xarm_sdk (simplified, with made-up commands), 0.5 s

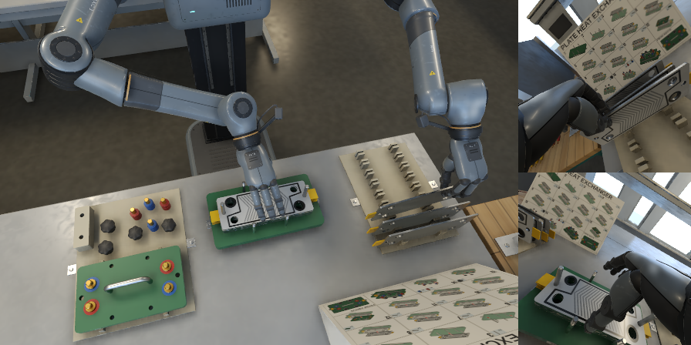R 597 21 98, 19 19 -96, 98 -5 19, 96, tips 17 -13 122, 29 106 123, 6 107 125, -18 107 121. L 697 435 120, 11 1 -99, -99 0 -11, 0, tips 16 -39 123, 24 -53 124, 6 -53 125, -14 -43 56. Base. Camera 942 -108 803, -50 14 -86, 24 97 2
right.set_servo_cartesian([597.3, 20.6, 97.6, 169.0, -11.1, 89.5])
right.set_gripper_position(850)
right.move_thumb(17.1, -12.6, 121.7)
right.move_index(29.1, 105.9, 123.4)
right.move_middle(5.6, 107.3, 124.8)
right.move_ring(-18.0, 106.9, 121.4)
left.set_servo_cartesian([696.6, 434.6, 119.8, -173.7, 0.6, -89.8])
left.set_gripper_position(0)
left.move_thumb(16.4, -38.6, 123.1)
left.move_index(24.1, -53.4, 124.2)
left.move_middle(5.6, -52.8, 124.6)
left.move_ring(-13.6, -43.2, 56.2)
base.move(0.0, 0.0, 0.0)

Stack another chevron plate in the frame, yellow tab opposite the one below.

right.set_servo_cartesian([547.8, 31.2, 164.5, 154.0, -1.7, 92.6])
right.move_thumb(17.0, -12.6, 121.6)
right.move_index(28.9, 106.1, 123.9)
right.move_middle(5.6, 107.5, 124.8)
right.move_ring(-18.3, 106.2, 121.4)
left.set_servo_cartesian([695.1, 386.5, 203.8, -175.8, -1.1, -89.9])
left.move_thumb(20.7, -66.2, 110.4)
left.move_index(23.1, -41.2, 118.9)
left.move_middle(5.6, -36.1, 114.8)
left.move_ring(-13.4, -42.8, 56.6)
base.move(0.0, 0.1, 0.0)
